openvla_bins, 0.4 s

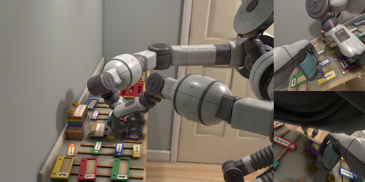R -33 170 1453, -5 89 46, 100 8 -5, 8, tips 25 37 134, 27 75 135, 9 56 78. L -42 161 1293, -4 88 48, 100 6 -2, 16, tips 24 -32 133, 26 -84 135, 8 -54 92. Base. Camera 681, 4 -94 -35

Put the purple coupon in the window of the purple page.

127 100 120 128 128 128 9 127 131 127 127 129 128 128 127 137 128 128 128 128 128 128 35 128 128 128 128 128 128 128 128 128 128 128 128
